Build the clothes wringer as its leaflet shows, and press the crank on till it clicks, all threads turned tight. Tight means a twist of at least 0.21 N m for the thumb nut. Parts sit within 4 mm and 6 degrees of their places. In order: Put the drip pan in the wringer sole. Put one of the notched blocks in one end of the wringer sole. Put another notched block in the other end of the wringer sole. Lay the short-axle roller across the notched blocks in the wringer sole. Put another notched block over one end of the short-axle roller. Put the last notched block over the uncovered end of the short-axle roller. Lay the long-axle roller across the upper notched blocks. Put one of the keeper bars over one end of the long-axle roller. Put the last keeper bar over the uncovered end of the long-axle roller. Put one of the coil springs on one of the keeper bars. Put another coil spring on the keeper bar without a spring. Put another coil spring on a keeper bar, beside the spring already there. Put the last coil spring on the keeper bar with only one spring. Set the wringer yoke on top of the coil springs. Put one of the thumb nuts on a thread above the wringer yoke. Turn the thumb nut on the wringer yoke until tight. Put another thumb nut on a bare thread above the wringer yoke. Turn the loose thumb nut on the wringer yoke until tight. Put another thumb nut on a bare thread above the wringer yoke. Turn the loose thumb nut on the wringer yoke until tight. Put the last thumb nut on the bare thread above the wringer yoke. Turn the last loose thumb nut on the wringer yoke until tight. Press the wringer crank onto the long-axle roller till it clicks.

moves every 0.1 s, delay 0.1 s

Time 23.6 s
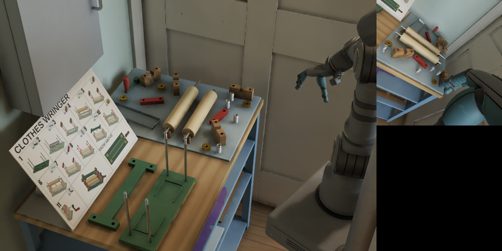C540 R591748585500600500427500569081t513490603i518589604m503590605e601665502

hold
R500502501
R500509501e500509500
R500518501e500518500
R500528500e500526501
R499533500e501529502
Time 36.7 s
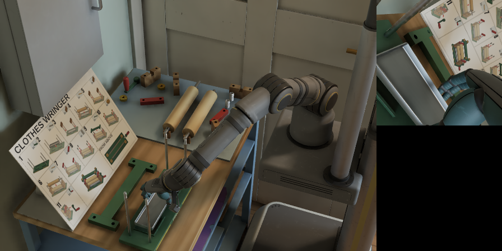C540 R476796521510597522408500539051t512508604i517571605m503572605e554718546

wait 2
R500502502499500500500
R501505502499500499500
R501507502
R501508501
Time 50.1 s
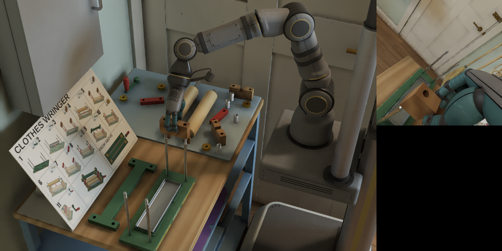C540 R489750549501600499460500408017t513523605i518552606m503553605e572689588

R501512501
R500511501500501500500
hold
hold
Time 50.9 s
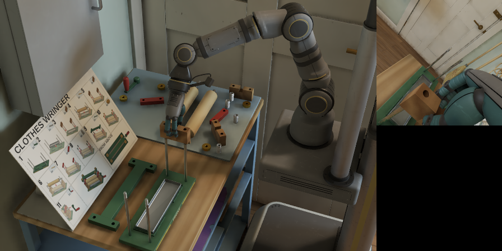C540 R489754549502600499459499409017t513523605i518552606m503553605e571689588

R500502501
R500505501
R500509501
R500510501
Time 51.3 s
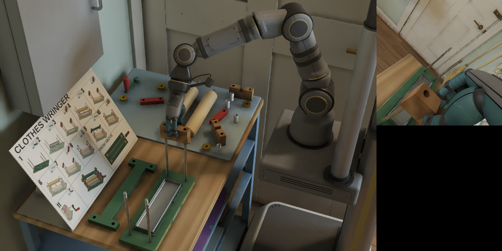C540 R489754549502600499459500409017t513523605i518552606m504553605e571689588

R500508501
hold
hold
hold
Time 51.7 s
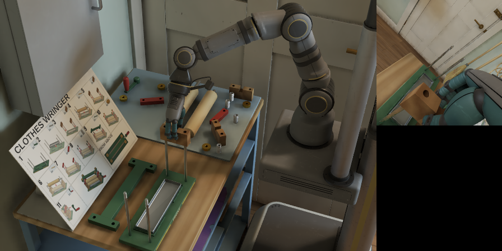C540 R489757549501600499459499409017t513523605i518552606m504553605e571689588

R500500501
R500498501
hold
R499500501
hold
R499501500
R500501500
R501502500t503515495
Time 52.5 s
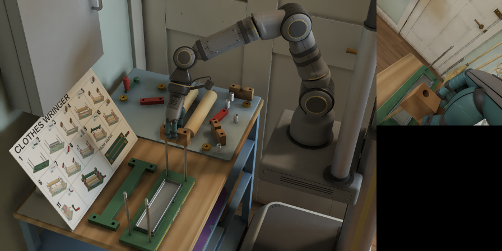C540 R489757549502600499459499409017t513523605i518552606m504553605e571689588

hold
R502503501
hold
R500501502
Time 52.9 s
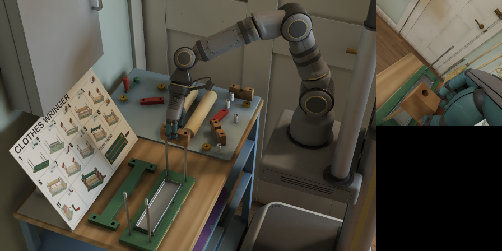C540 R489757549502600499459500409017t514523604i518552606m504553605e571689588

R498501502
hold
hold
R499500501
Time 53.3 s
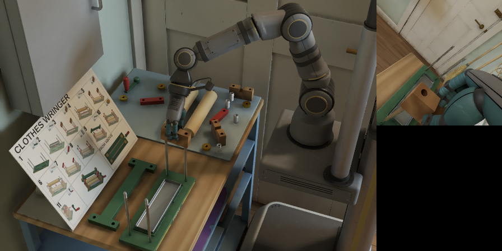C540 R489757549502600499459499409017t514523604i518552606m504553605e571689588

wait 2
R498498502499499496500
R497496502497499493500
R496496503497499492500t501515496
R497498503
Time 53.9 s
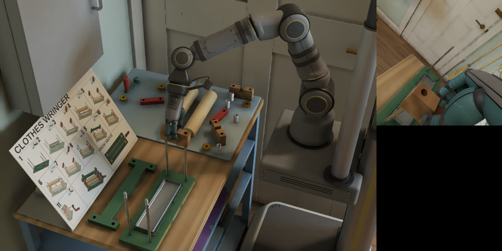C540 R489757549505600497460500408017t514523604i518552606m504553605e569690588

R498500502
R499501500
R500501500
R501502500
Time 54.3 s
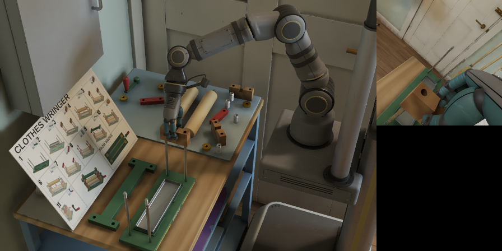C540 R489757549509600496460500408017t514523604i518552606m504553605e567691589

hold
R502502501
R501503502
R501503503
R499503503
R499503502
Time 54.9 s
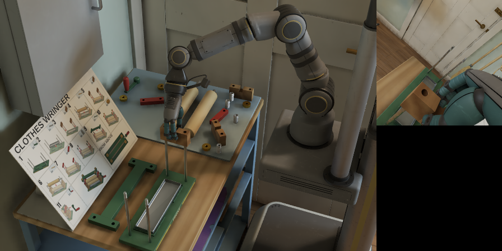C540 R489757549509600496460500408017t514523604i518552606m504553605e567691589

hold
R500503501
hold
Rt500514496
hold
R500502501
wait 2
R500500501500499500500
R500498501
R499499502
R499500502
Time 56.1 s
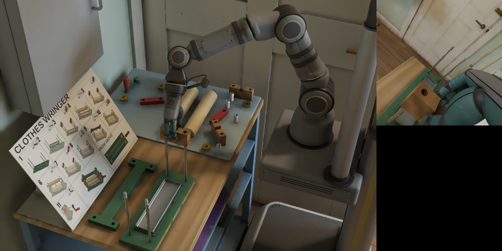C540 R489757549509600496461500408017t514523604i518552606m504553605e567691589

R498501501
R499501500
R500502499
R501502499
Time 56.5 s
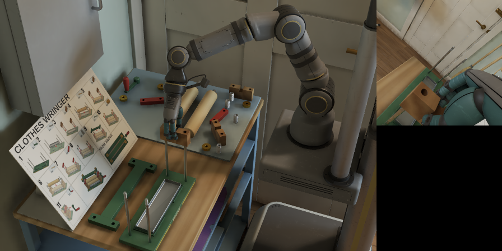C540 R489757549509600496461500408017t514523604i518552606m504553605e567691589

R502502500
R502503501
R502503502
R501503503
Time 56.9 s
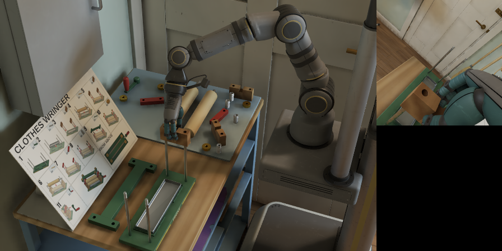C540 R489757549509600496461500408017t513523604i518552606m504553605e567691589

R499503503
R498501502
hold
R500500500
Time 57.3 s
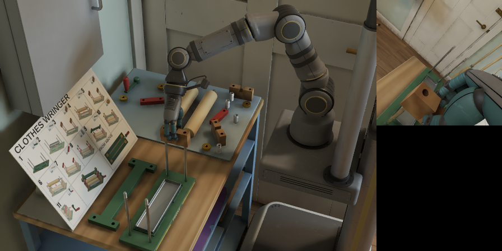C540 R489758549509600496461500408017t513523604i518552606m504553606e567691589

hold
hold
R500506501
R500514501501500500500
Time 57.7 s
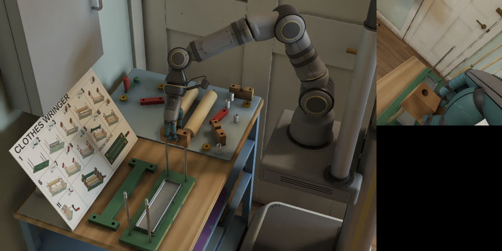C540 R489758549509600496461500408017t514523604i518552606m504553606e567691589

R500529501
R500542501501500501500
R500553501
R500560501501500501500
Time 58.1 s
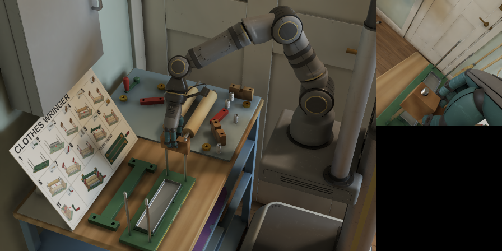C540 R489767549509600497461501408017t514523604i518552606m504553606e565692589

R500562501501500501500
R501560501501500502500
R501553501
R501544501501500501500
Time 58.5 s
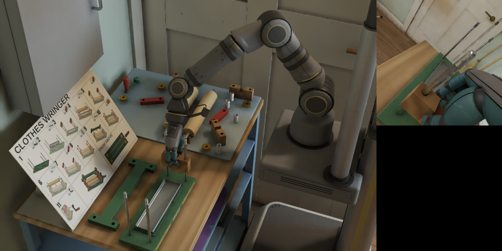C540 R489785549508600498461501408017t514523604i518552606m504553606e558696591

R500531501
R500519501
R500509501
hold
